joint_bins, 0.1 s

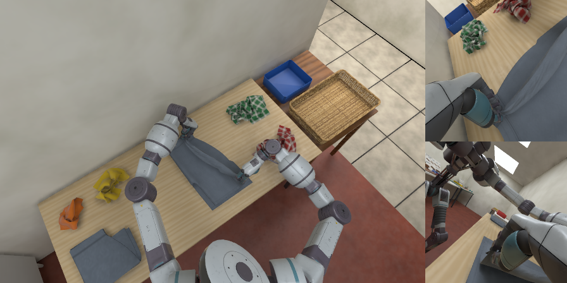R joints 80 44 -49 96 127 -87 -76, 612 -105 91, -24 42 -88, -44 76 48, 0, tips 20 45 153, 30 62 155, 6 61 153. L joints 113 25 -79 53 85 -83 -33, 921 197 75, -22 39 -89, -45 77 45, 0, tips 22 -43 155, 30 -64 155, 3 -60 153. Torso joints 378. Base. Camera 183 36 1500, 43 0 -90, -8 -100 -4

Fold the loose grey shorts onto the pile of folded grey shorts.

125 127 129 125 128 128 124 0 128 128 128 128 128 128 128 128 128 128 126 127 126 126 128 129 0 128 128 128 128 128 128 128 128 128 128 128 128 128
